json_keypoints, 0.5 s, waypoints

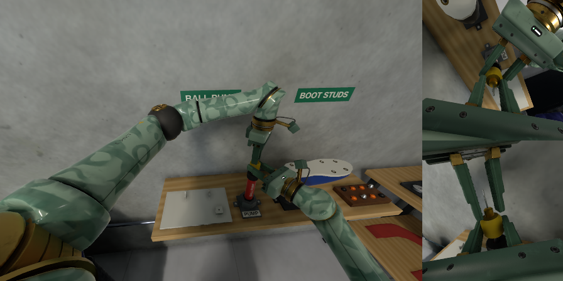R 584 149 220, 34 94 -5, 94 -34 0, 35. L 585 149 254, -1 -1 -100, -100 -6 1, 26. Head 35 31. Camera 171 52 563, 70 49 -51, 58 -82 0
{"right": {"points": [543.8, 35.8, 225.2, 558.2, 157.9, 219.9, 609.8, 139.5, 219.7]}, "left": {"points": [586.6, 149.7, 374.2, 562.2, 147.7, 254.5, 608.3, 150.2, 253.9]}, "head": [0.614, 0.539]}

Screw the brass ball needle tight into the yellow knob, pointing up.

{"right": {"points": [543.8, 36.0, 225.1, 562.9, 156.5, 219.5, 605.1, 141.5, 219.4]}, "left": {"points": [586.6, 149.1, 373.5, 575.0, 147.9, 253.6, 595.2, 149.1, 253.4]}}
